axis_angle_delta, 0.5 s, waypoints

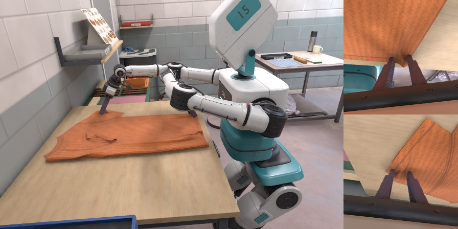R 758 -322 146, 51 0 -86, 0 100 0, 34. L 257 -204 146, -47 -18 -87, 35 -94 0, 34. Base. Camera 407 943 694, -3 -90 -43, -100 6 -5

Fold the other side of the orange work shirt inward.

right position: 0.1 0.6 -0.7; rotation: 0.19 0.98 0.11 0.3; gripper: 2.3
left position: -0.2 0.6 -0.4; rotation: -0.08 0.00 -1.00 0.1; gripper: 2.3
base: 0.0 0.0 0.0
